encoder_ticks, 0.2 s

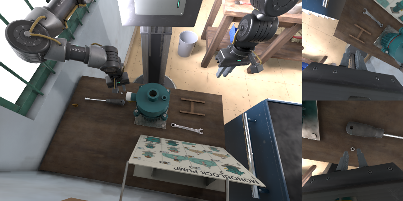R joints 88 25 -125 129 -62 -23 -8, 349 -203 46, 0 0 -100, 28 -96 0, 26. L joints 126 38 -120 133 -67 17 8, 406 258 282, 0 0 -100, 12 -99 0, 18. Torso joints 784. Base. Camera 770 -37 758, -45 1 -89, -1 100 1
3050,2335,624,3515,1347,1784,1955,26,3486,2483,688,3565,1290,2236,2142,18,784,0,0,2048

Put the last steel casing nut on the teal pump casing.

3012,2334,619,3479,1362,1763,1918,26,3486,2484,687,3565,1290,2236,2142,18,784,0,0,2048
